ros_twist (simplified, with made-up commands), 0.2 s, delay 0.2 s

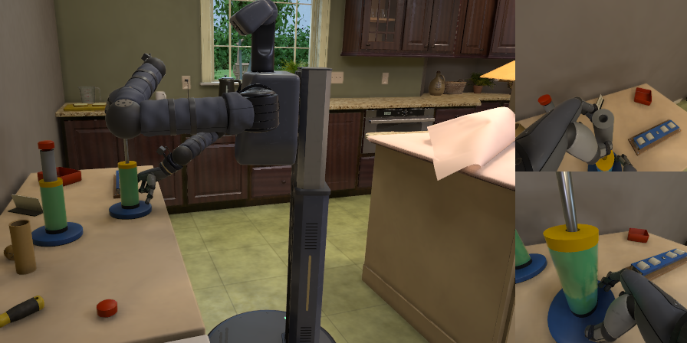R 488 -121 42, 30 49 -82, 89 -46 5, 72, tips 15 3 125, 24 90 125, 6 90 125, -9 40 66, -21 39 59. L 509 -87 346, 12 -54 -83, -98 -22 0, 29, tips 15 -24 124, 24 -68 126, 7 -69 125, -10 -42 57, -22 -42 51. Base. Camera 109 1299 546, -4 -96 -27, -100 3 2

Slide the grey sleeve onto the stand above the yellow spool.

right_twist: {linear: {x: 0.000, y: 0.000, z: 0.000}, angular: {x: 0.00, y: 0.00, z: 0.00}}
right_gripper: {position: 0.072}
right_thumb: {thumb_x: 0.000, thumb_y: 0.000, thumb_z: 0.000}
right_index: {index_x: 0.000, index_y: 0.000, index_z: 0.000}
right_middle: {middle_x: 0.000, middle_y: 0.000, middle_z: 0.000}
right_ring: {ring_x: 0.000, ring_y: 0.000, ring_z: 0.000}
right_little: {little_x: 0.000, little_y: 0.000, little_z: 0.000}
left_twist: {linear: {x: 0.000, y: 0.001, z: -0.051}, angular: {x: 0.00, y: 0.00, z: 0.00}}
left_gripper: {position: 0.014}
left_thumb: {thumb_x: 0.000, thumb_y: 0.000, thumb_z: 0.000}
left_index: {index_x: 0.000, index_y: 0.000, index_z: 0.000}
left_middle: {middle_x: 0.000, middle_y: 0.000, middle_z: 0.000}
left_ring: {ring_x: 0.000, ring_y: 0.000, ring_z: 0.000}
left_little: {little_x: 0.000, little_y: 0.000, little_z: 0.000}
cmd_vel: {linear: {x: 0.000, y: 0.000}, angular: {z: 0.00}}
